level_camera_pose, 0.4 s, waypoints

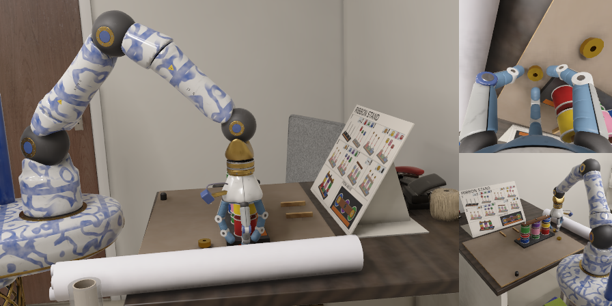R 10 408 1061, -1 100 0, -10 0 100, 44, tips 0 -30 147, 25 15 147, -26 15 147. Base. Camera 449, -1 20 98, 100 5 0
R503602515499600500490500600044t500500500i500500500m500500500 B500500500

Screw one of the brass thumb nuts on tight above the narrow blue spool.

R503606515500600500491500600031t500507500i496497500m505497500
